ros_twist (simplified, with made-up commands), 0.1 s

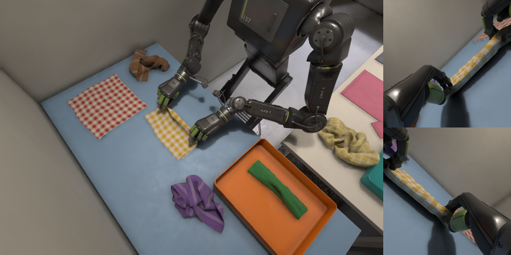R 470 -98 33, 53 0 -85, 83 18 52, 0, tips 16 41 122, 24 55 125, 6 55 125, -10 43 56, -22 42 51. L 461 104 32, 52 0 -86, -84 17 -51, 0, tips 16 -44 121, 24 -56 124, 6 -56 124, -10 -43 56, -22 -42 51. Base. Camera 745 349 830, -34 -32 -88, -76 65 5

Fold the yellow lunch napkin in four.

right_twist: {linear: {x: -0.007, y: 0.005, z: 0.000}, angular: {x: 0.00, y: 0.00, z: 0.00}}
right_gripper: {position: 0.000}
right_thumb: {thumb_x: 0.000, thumb_y: 0.000, thumb_z: 0.000}
right_index: {index_x: 0.000, index_y: 0.000, index_z: 0.000}
right_middle: {middle_x: 0.000, middle_y: 0.000, middle_z: 0.000}
right_ring: {ring_x: 0.000, ring_y: 0.000, ring_z: 0.000}
right_little: {little_x: 0.000, little_y: 0.000, little_z: 0.000}
left_twist: {linear: {x: 0.000, y: 0.000, z: 0.000}, angular: {x: 0.03, y: -0.04, z: -0.01}}
left_gripper: {position: 0.000}
left_thumb: {thumb_x: 0.000, thumb_y: 0.000, thumb_z: 0.000}
left_index: {index_x: 0.000, index_y: 0.000, index_z: 0.000}
left_middle: {middle_x: 0.000, middle_y: 0.000, middle_z: 0.000}
left_ring: {ring_x: 0.000, ring_y: 0.000, ring_z: 0.000}
left_little: {little_x: 0.000, little_y: 0.000, little_z: 0.000}
cmd_vel: {linear: {x: 0.000, y: 0.000}, angular: {z: 0.00}}
